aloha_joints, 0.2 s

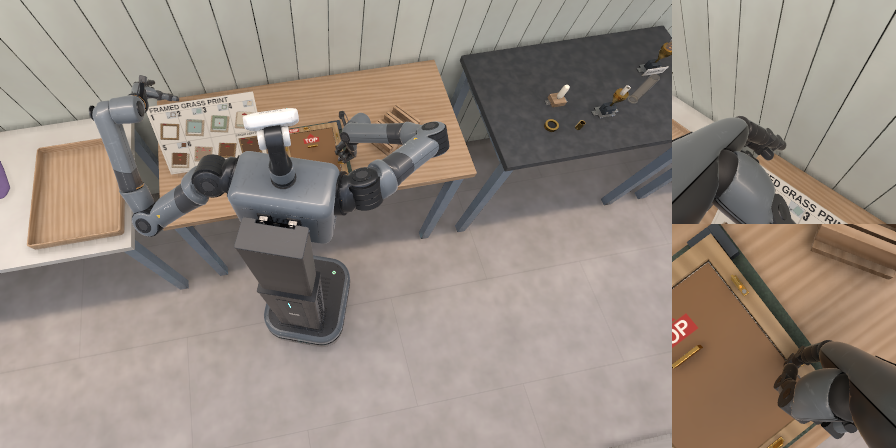R joints 70 57 -99 111 90 -49 119, 436 -67 84, -46 67 -58, 33 -48 -82, 0, tips 35 77 94, 30 111 120, 6 41 65, -13 37 59. L joints -27 45 75 126 -107 89 -112, 353 488 470, 63 -40 -67, -41 -90 14, 96, tips 17 13 122, 29 -106 123, 6 -107 125, -18 -107 121. Torso joints 814. Base. Camera -449 -226 1529, 38 6 -92, 17 -99 0
[-0.476, 0.784, 1.302, 2.207, -1.862, 1.560, -1.954, 1.00, 0.017, 0.013, 0.122, 0.029, -0.106, 0.123, 0.006, -0.107, 0.125, -0.018, -0.107, 0.121, 1.223, 0.997, -1.728, 1.945, 1.572, -0.860, 2.072, 0.00, 0.035, 0.077, 0.094, 0.030, 0.111, 0.120, 0.006, 0.041, 0.065, -0.013, 0.037, 0.059, 0.814, 0.000, 0.000, 0.000]

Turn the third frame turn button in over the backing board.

[-0.476, 0.783, 1.303, 2.208, -1.861, 1.561, -1.954, 1.00, 0.017, 0.013, 0.122, 0.029, -0.106, 0.124, 0.006, -0.107, 0.125, -0.018, -0.107, 0.121, 1.226, 1.010, -1.728, 1.969, 1.565, -0.862, 2.087, 0.00, 0.035, 0.077, 0.094, 0.029, 0.110, 0.121, 0.006, 0.040, 0.065, -0.012, 0.037, 0.060, 0.814, 0.000, 0.000, 0.000]
